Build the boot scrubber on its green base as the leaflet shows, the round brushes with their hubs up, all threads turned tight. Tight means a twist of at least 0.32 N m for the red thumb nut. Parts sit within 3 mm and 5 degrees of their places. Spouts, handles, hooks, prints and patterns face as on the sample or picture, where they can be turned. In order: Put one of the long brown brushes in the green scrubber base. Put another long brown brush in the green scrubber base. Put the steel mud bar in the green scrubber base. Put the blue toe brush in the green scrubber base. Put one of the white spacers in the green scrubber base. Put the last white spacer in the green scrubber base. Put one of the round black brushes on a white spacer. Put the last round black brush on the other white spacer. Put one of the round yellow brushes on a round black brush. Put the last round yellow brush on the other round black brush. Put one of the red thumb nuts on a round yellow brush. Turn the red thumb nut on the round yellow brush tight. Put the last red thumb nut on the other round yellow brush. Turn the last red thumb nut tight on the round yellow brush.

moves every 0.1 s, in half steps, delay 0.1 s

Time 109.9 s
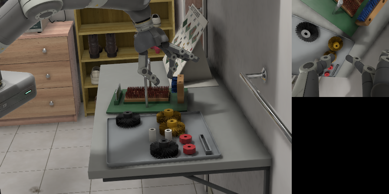C522 R507644640528596501588474541032t500471675i530622659m500527678r470625657e429560564

R486514452511536496500e474510460
R486514452511534496500
R486514452511534496500
R485514454511534496500
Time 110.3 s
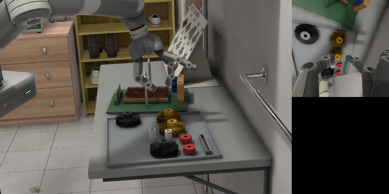C522 R504647630532595501594469513032t500471675i530622659m500527678r470625657e423562555

R486516457512534497500
R485516459512534497500
R487514459512534497500e473518466
R490514463512534497500e475520467
